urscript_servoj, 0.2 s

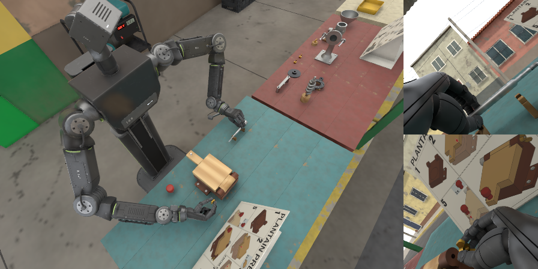R joints 24 38 -47 86 138 -13 5, 558 -80 70, 12 99 -2, 96 -12 -26, 7, tips 13 28 105, 20 47 105, 5 48 105, -9 36 47, -18 35 42. L joints 46 76 -109 115 111 67 -41, 440 321 46, 76 -4 -64, -64 3 -77, 5, tips 13 -29 104, 19 -46 105, 6 -46 104, -8 -33 50, -18 -33 45. Torso joints 778. Base. Camera 721 -224 923, -40 37 -84, 77 63 -9
servoj([0.4170, 0.6590, -0.8273, 1.5032, 2.4000, -0.2314, 0.0898]) # right
rq_move(233) # right
set_thumb([0.013, 0.028, 0.105]) # right
set_index([0.020, 0.047, 0.105]) # right
set_middle([0.005, 0.048, 0.105]) # right
set_ring([-0.009, 0.036, 0.047]) # right
set_little([-0.018, 0.035, 0.042]) # right
servoj([0.8004, 1.3202, -1.8940, 2.0027, 1.9377, 1.1700, -0.7096]) # left
rq_move(240) # left
set_thumb([0.013, -0.029, 0.104]) # left
set_index([0.019, -0.046, 0.105]) # left
set_middle([0.006, -0.046, 0.104]) # left
set_ring([-0.008, -0.033, 0.050]) # left
set_little([-0.018, -0.033, 0.045]) # left
set_torso([0.778])
set_base([0.000, 0.000, 0.0000])

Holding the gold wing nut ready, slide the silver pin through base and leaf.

rq_move(255) # right
set_thumb([0.015, 0.038, 0.102]) # right
set_index([0.019, 0.041, 0.103]) # right
set_middle([0.005, 0.043, 0.103]) # right
set_ring([-0.009, 0.035, 0.047]) # right
servoj([0.8333, 1.4009, -1.8683, 2.0921, 1.9598, 1.1189, -0.7430]) # left
rq_move(255) # left
set_thumb([0.014, -0.042, 0.099]) # left
set_index([0.018, -0.040, 0.102]) # left
set_middle([0.005, -0.038, 0.101]) # left
set_ring([-0.008, -0.034, 0.048]) # left
set_little([-0.018, -0.034, 0.044]) # left
set_base([0.000, 0.000, -0.0001])
